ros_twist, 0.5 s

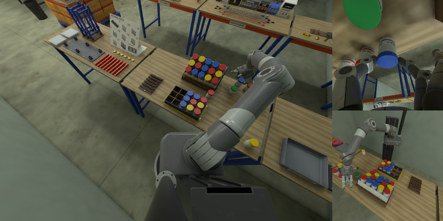R 689 -517 101, 17 -30 -94, 92 40 4, 47, tips 0 -37 175, 30 110 168, 0 34 177, -30 110 167. Base. Camera 3 156 858, 45 0 -89, 0 -100 0

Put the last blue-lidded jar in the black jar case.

twist: {linear: {x: -0.016, y: 0.047, z: 0.219}, angular: {x: 0.00, y: 0.00, z: 0.00}}
gripper: {position: 0.032}
thumb: {thumb_x: 0.000, thumb_y: 0.000, thumb_z: 0.000}
index: {index_x: 0.000, index_y: -0.019, index_z: 0.012}
middle: {middle_x: 0.000, middle_y: 0.000, middle_z: 0.000}
ring: {ring_x: 0.000, ring_y: -0.020, ring_z: 0.011}
cmd_vel: {linear: {x: 0.000, y: 0.000}, angular: {z: 0.000}}
